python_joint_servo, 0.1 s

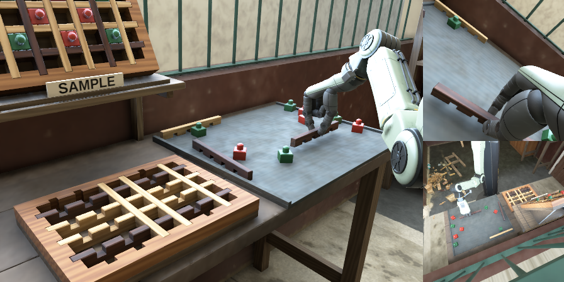R joints 12 10 111 24 -92 -36, 583 -6 50, 0 0 -100, 85 52 0, 0, tips 20 42 149, 22 71 150, 8 52 86, -14 48 76. Torso joints 578. Base. Camera -332 433 393, 92 -14 -37, -15 -99 3
arm.servo_j([0.208, 0.166, 1.943, 0.425, -1.605, -0.632])
arm.gripper.move(0.000)
arm.move_thumb(0.020, 0.042, 0.149)
arm.move_index(0.022, 0.071, 0.150)
arm.move_middle(0.008, 0.052, 0.086)
arm.move_ring(-0.014, 0.048, 0.076)
torso.move(0.578)
base.move(0.000, 0.000, 0.000)

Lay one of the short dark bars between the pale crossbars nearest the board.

arm.servo_j([0.189, 0.173, 2.024, 0.449, -1.685, -0.621])
arm.gripper.move(0.001)
arm.move_thumb(0.021, 0.048, 0.147)
arm.move_index(0.022, 0.065, 0.148)
arm.move_middle(0.008, 0.052, 0.082)
arm.move_ring(-0.014, 0.048, 0.073)
